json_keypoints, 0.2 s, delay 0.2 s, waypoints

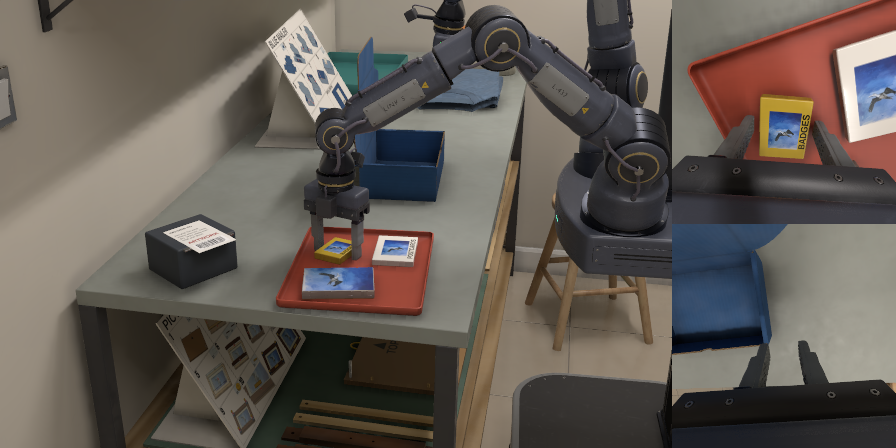R 451 -212 1010, 14 -1 -99, -1 -100 1, 33. L 581 345 846, 0 0 -100, -94 34 0, 70. Base. Camera 284 1783 1540, 19 -90 -40, -98 -19 -2
{"right": {"points": [434.7, -211.6, 1128.7, 451.3, -185.8, 1009.7, 451.0, -239.2, 1010.1]}, "left": {"points": [580.8, 345.3, 965.9, 538.7, 360.7, 846.0, 622.7, 329.9, 845.9]}, "base": [0.0, 0.0, 0.000]}

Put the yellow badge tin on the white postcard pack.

{"right": {"points": [435.2, -212.2, 1129.0, 451.8, -186.5, 1010.0, 451.5, -239.9, 1010.4]}, "left": {"points": [580.5, 345.5, 966.2, 540.6, 359.9, 845.9, 622.0, 330.4, 846.5]}, "base": [-0.2, 0.4, 0.000]}
